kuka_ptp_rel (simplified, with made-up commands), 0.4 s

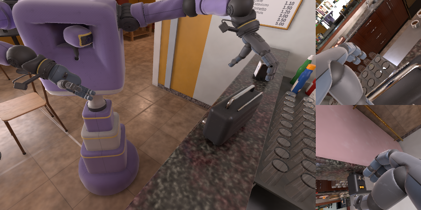R joints 91 18 -99 95 -86 18 40, 496 117 187, 60 80 1, -50 39 -77, 40, tips 17 13 106, 26 68 107, 7 68 107. L joints -37 108 39 72 85 -58 30, 503 647 258, 6 3 -100, -85 -51 -7, 83, tips 17 23 97, 26 -104 99, 7 -104 99. Torso joints 540. Camera 935 276 472, -78 14 -61, 13 99 6

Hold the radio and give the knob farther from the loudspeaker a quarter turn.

END
